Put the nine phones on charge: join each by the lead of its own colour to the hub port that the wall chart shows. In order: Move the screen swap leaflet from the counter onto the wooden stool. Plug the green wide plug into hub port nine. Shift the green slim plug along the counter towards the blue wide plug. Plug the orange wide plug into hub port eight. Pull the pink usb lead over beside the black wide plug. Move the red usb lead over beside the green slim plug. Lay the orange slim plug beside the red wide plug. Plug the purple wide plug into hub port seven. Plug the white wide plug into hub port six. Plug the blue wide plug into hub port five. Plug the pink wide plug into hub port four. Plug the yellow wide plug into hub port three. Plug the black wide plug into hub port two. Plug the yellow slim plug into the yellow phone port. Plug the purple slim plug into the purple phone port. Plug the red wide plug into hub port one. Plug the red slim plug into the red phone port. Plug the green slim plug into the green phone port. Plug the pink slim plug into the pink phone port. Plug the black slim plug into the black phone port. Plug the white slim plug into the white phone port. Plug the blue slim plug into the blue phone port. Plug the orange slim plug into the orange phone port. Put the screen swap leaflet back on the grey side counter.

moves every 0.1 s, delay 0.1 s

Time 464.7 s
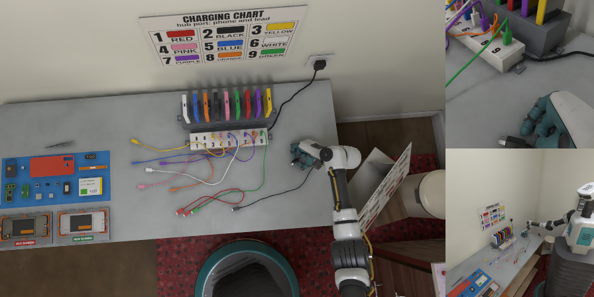C580 R566818290465586463456520587010t517529607i518564607m506544574r490540566l479539560e586748213

Ri500496501
Rt500502500i500496501
R499505495t500502500i500496501
Rt500497500i500495500
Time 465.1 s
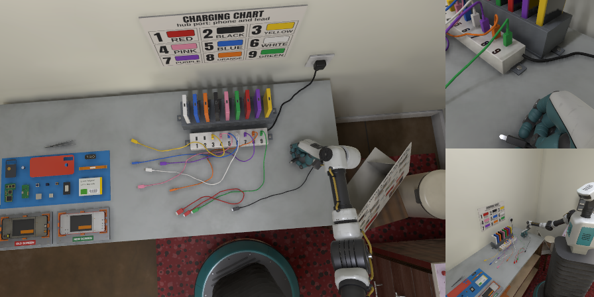C580 R566818291465586463455519587003t517534607i518560608m506544574r490540566l479539560e586748213

Ri501495500
Ri501495500
R500505496i500495500
Ri500495500
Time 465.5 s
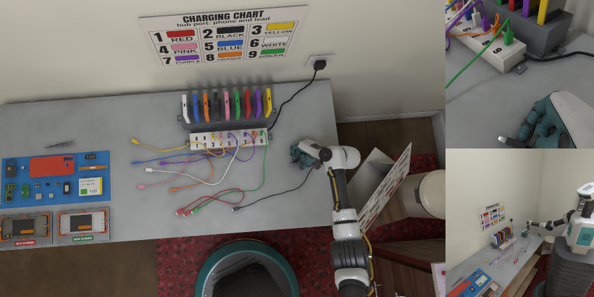C580 R566818290465586463455520587004t517531607i519556608m506544574r490540566l479539560e586748212

Rt500501500i500499500
Rt501506497i501496497m500500499r500500499l500500499
Rt501511495i502492494m500500497r500500497l500500497
Rt501512494i502490493l501500497
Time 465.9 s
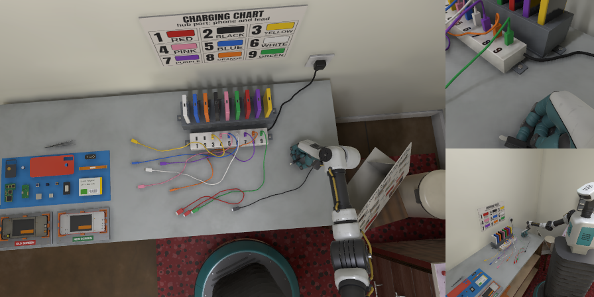C580 R566818290465586463455520587000t518533605i519554607m506544574r490540566l479539559e586748212

Rt501509496m500500497r500500497
Rt501510496i502488493m500500497r500500497l501501498
R500504497500500501500i502488494m500500497r500500497l500500498
R501504497502500502500m500500497r500500497l500500498
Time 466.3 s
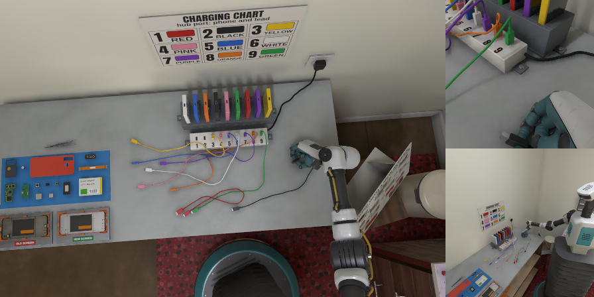C580 R566818290465586463455520587000t518535605i519553607m506544569r490540562l479540556e586748212

R502505497505500503500m500500497r500500497l500500498
R501505497508500504500
R501505497509501505500t501510495m500500497r500501497l500501498
R501505497509501505500
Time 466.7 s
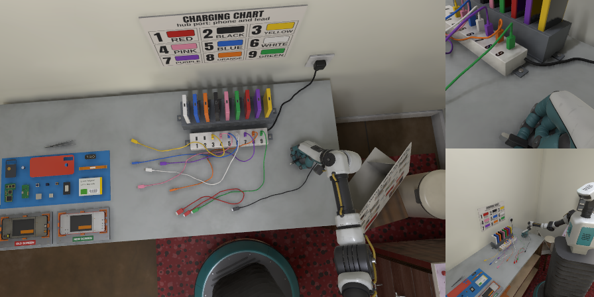C580 R566819290461587471454509588000t518535605i519553607m507544566r490540559l479540553e590750209

R501505498508500504500
R501505498506500503500m500501498r500501499l500501499
R501505498503500502500
hold
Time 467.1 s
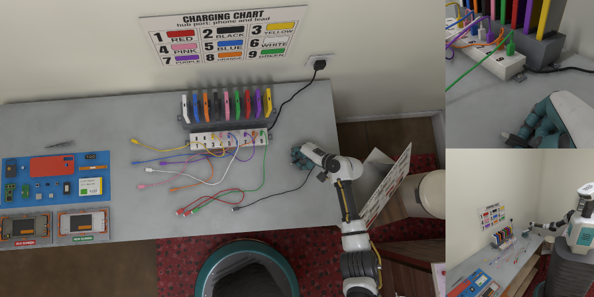C580 R566819290456588480454497589000t518535605i519553607m507545563r490541557l478541552e594752204

Rr500501499
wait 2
R500498498
R500492498
R498485497t500508497i502490494r499501499
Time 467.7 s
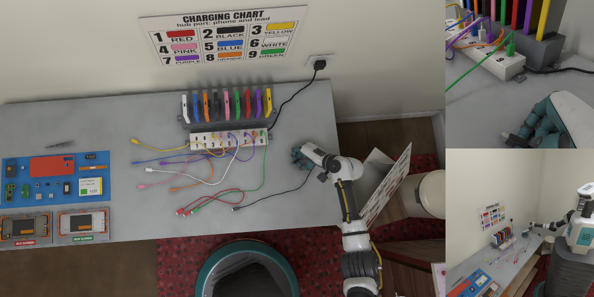C580 R566819290456587480454497589000t518535605i519553608m507545563r490542556l478541551e595753204

R496480495500502500500t500504499i502493496l500501499
R493474489500504500500t500503499i501494496
R489472484500507500500
R480483480500515500500
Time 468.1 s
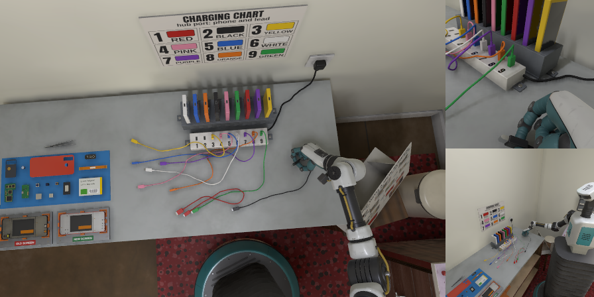C580 R564811288455588481457497590000t517535606i520553608m507545563r490543555l478542551e602754197

R473498478500522501500t501505497i502492495
R472510480500524501500t501507497i502491494
R475518485500523501500t501508496i502490493
R480523491500518500500t501509495i501489492
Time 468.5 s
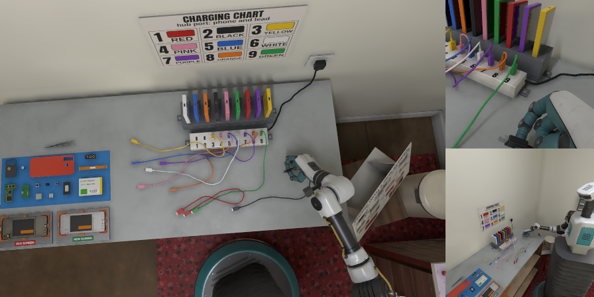C580 R555808280452588494482497598000t517535606i521553608m507545563r490543555l478542550e603761181

R487525495500511500500t502511495i502488492
R493521498500506500500t501507497i502491494
R497517499t501504499i501494497
R499510499t500502499i500497498
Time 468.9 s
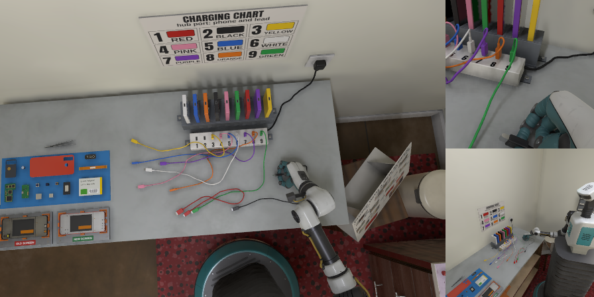C580 R549817278451587503501497600000t517535606i519553608m507545563r490543555l478542550e592768174

Rt500499500i500501500
Rt500497500i500502500
Rt500495500i500504499
Rt499485500i498517499m500499504r500498504l500500502
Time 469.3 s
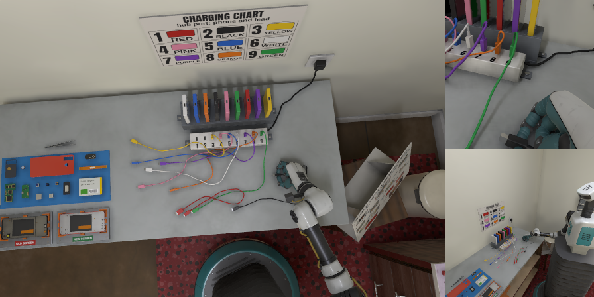C580 R549819278451587503502497600001t518534606i519555608m507545563r490543555l478542550e591769174

Rt497483501i497518499m500499506r500499503l500499504
Rt498485501i498513500m500500506r500498507l501497506
Rt498489500i499504500m500500506r500499504l502496504
Rt500492499m500500505l501498504
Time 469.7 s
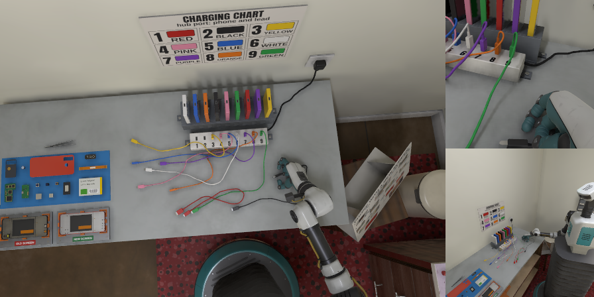C580 R549818278451587503502497600024t517519606i517572607m507544568r490541559l478541554e591769174

R499503499m500499504r500500502
Rt500496498
Rt500497498r500500502l501500502
Rt500498498r500500502
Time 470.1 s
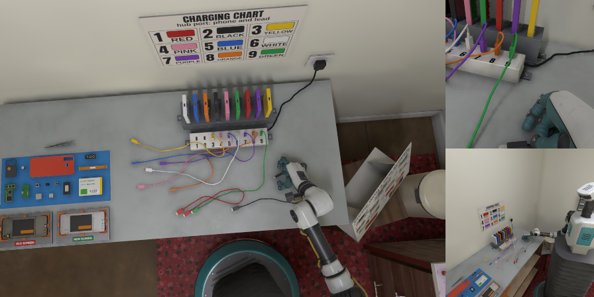C580 R549818278451587503502497600028t517515607i517573607m507543573r490541563l478539558e591769174

Rt500499498m500500501r500500502
hold
Rt499499498
Rt499499498
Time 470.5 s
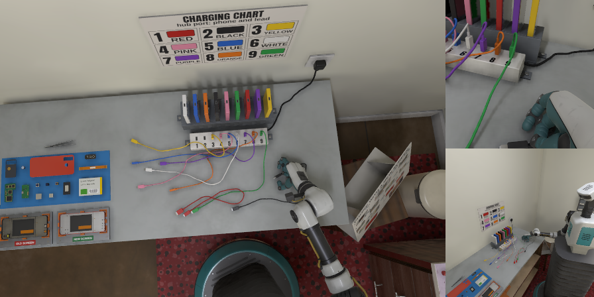C580 R549818278451587503502497600027t517516607i517573607m507543574r490541565l479539560e591769174

Rt499500498
hold
Rt499500498
hold
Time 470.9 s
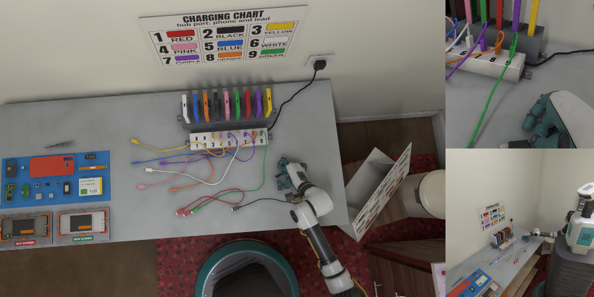C580 R549819278451587503502497600025t517517606i517573607m507543574r490541566l479539560e591769174

hold
Rt499499498
hold
hold
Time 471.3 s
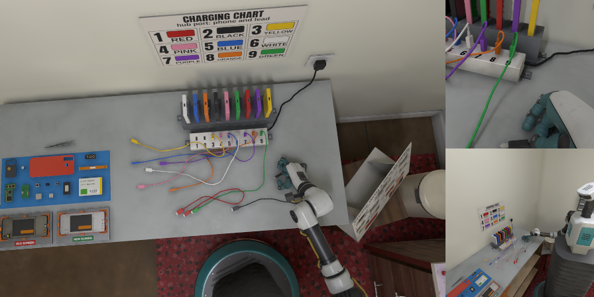C580 R549819278451587503502497600025t517518606i517573607m507543574r490541566l479539560e591769174

hold
hold
Rt500499499
hold
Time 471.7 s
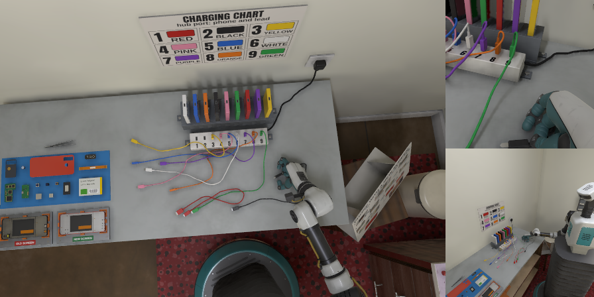C580 R549819278451587503502497600024t517519606i517573607m507543574r490541566l479539560e591769174

Rt500498499
Rt500498499
hold
hold
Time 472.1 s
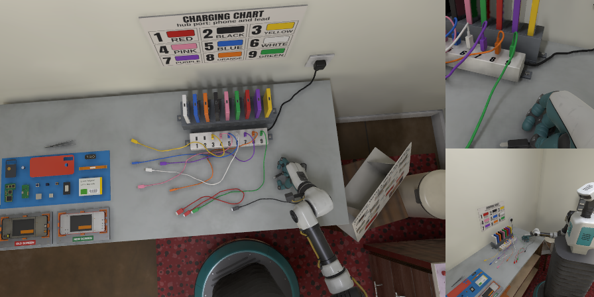C580 R549819278451587503502497600024t518519606i517573607m507543574r490541566l479539560e591769174

Rt501498499
hold
hold
Rt498501500i500499500
Rt498505500i501495499m500500498r500500499l500501499
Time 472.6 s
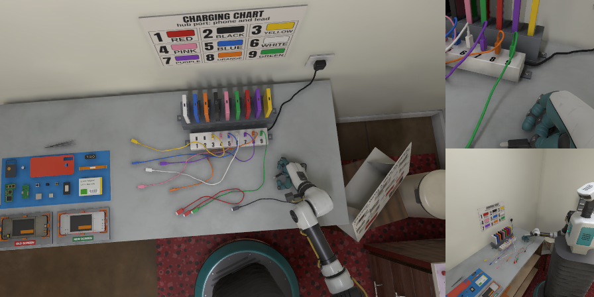C580 R549819278451587503502497600024t519519606i517572607m507543574r490541566l479539560e591769174

Rt498509499i501491497m500500497r500500497l500500497
Rt499512498i502488496m500500497l501500497
R499496500t499499501i499505502m500500502r500500502l500500501
R499490500i499508503m500500502r500500502l500500502
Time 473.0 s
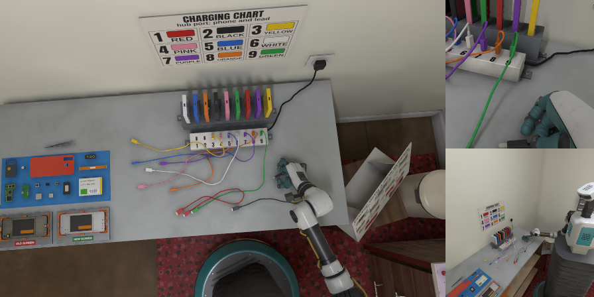C580 R549819278451587503502497600012t517526605i518564605m507543572r490541563l479539557e591769174

R501486500501498500500r500500502
R503486500500496500500r500500501
R507488502500492500500
R512489503500488501500
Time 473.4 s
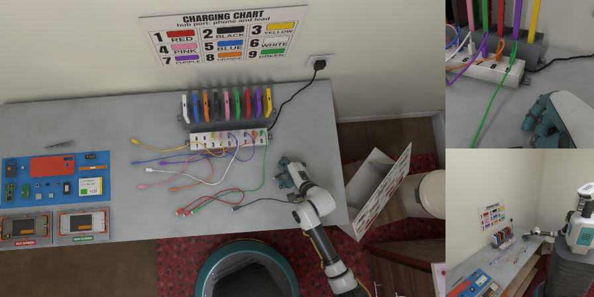C580 R550814278451587502499497600021t517522607i517572608m507543574r490540565l479539559e594768175

R513491503500487501500
R510492503500489501500
R505496501500493501500
R502498500
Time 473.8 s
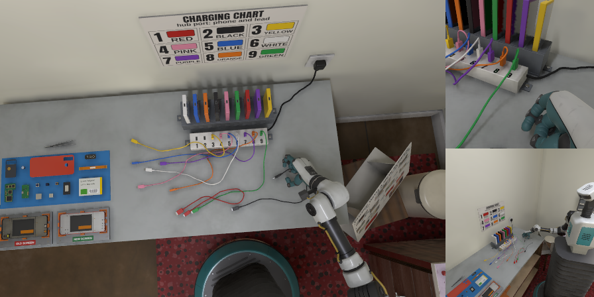C580 R555809279450587493481497598021t517521607i517572608m507543574r490540566l479539559e604761181

hold
hold
R496502500495497498500t500504500i500496500
R492503500490493495500t501512500i501488500
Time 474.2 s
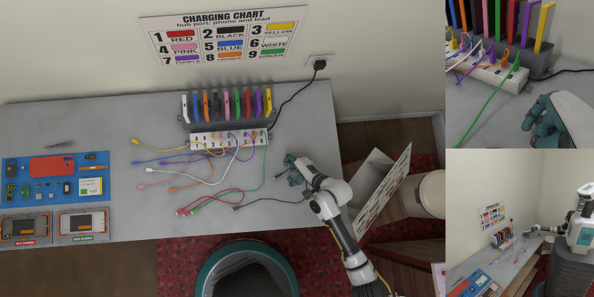C580 R555809279450586493480497598021t517521607i517572608m507543574r490540566l479539559e604761181

R487504501484488493500t501509500i501494500
R485505501481485491500t500502499i500499499m500500499r500500499l500500499
R484504501481485491500i500497500m500500501r500499500l501500500
R486504500483487492500t500501500i500499500r500500501
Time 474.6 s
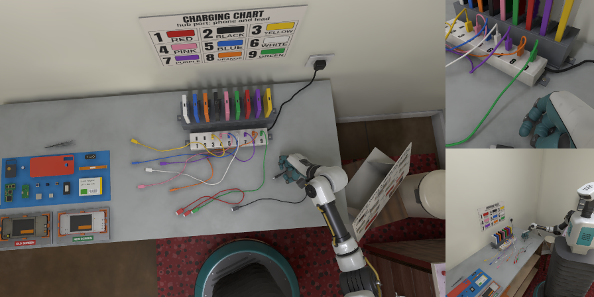C580 R551811278461586468466519592008t517530607i518564608m507543574r490540566l478539559e594760193

R491505499489491495500t500498499i501496499m500500499r500500499
R495507499494495497500t500502500i500498500m499500500r500501500
R498509499t500504500
R499509499t501504501i500499501m500500501r500500501
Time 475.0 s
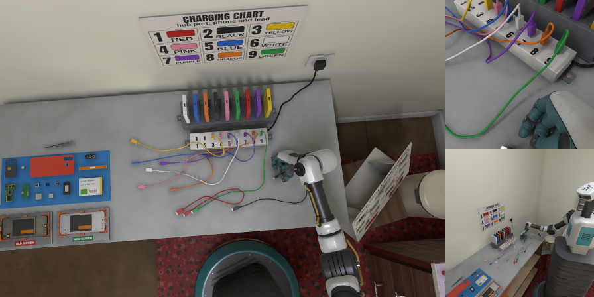C580 R548813278473581448456538581008t517529606i518561607m506543573r490540565l479539559e581757204

R500508499
R500506499t500500499i500497499m500501500r500500499
R499504500t500501500i500499500r500499500
R500503499t500501499i500498499r500500499
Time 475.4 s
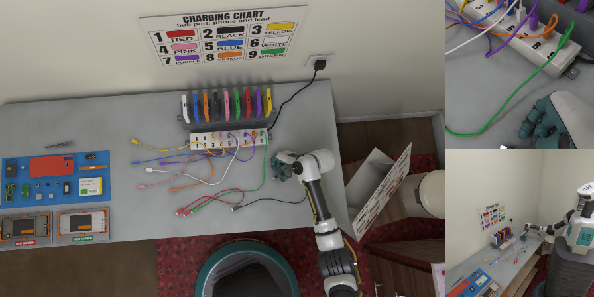C580 R548816278474581448456538581004t518533606i518560608m506543574r490540566l479539559e579757205

R501502497t500504499i501496498m500500497r500500497l500500498
R501502495t499501500i500501500m500500501r500501500l500500501
R502502494t499501501r500500501l500500501
R502502494m500500502
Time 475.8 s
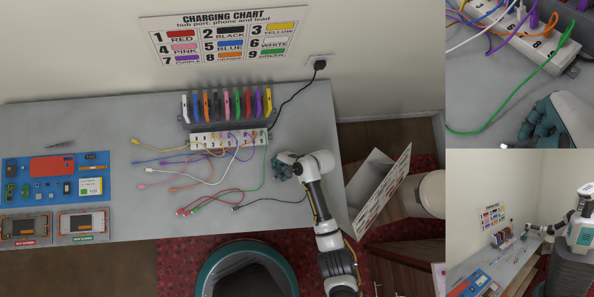C580 R548816277474581448456538581001t518535605i519558607m506544572r490540564l479539558e580757204

R503503494t499499502
R503504494501500501500t499503502i500495500
R502504494500500501500t499499501
R501504495499500500500
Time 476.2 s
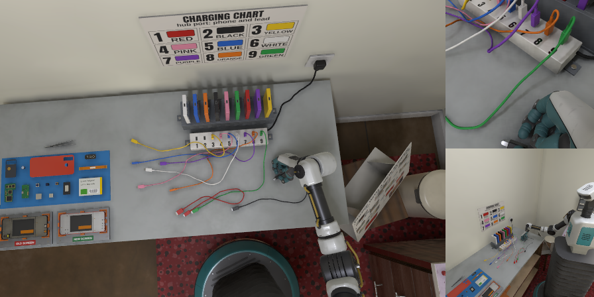C580 R549816275473581449456537582002t518534606i518558608m506543574r490540566l479539560e583759202

R499503498499500499500i501495500
R499502499500500500500
R500502498505500503500i500498500
R501503496510500505500t501504498i500500499m500500499r500500499l500500499
